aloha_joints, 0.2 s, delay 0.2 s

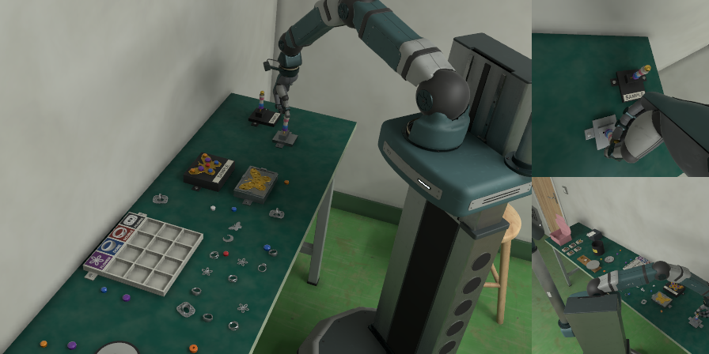R joints 87 71 62 47 14, 116 -587 89, 11 59 -80, -15 -79 -60, 5, tips 12 18 125, 20 36 110, 5 39 106. Torso joints 777. Base. Camera 965 846 1083, -39 -70 -60, -89 45 6
[1.514, 1.231, 1.087, 0.824, 0.241, 0.05, 0.012, 0.018, 0.125, 0.020, 0.036, 0.110, 0.005, 0.039, 0.106, 0.777, 0.000, 0.000, 0.000]

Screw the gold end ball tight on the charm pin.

[1.552, 1.160, 1.245, 0.739, 0.917, 0.02, 0.012, 0.022, 0.125, 0.020, 0.036, 0.110, 0.005, 0.040, 0.107, 0.776, 0.000, 0.000, 0.000]
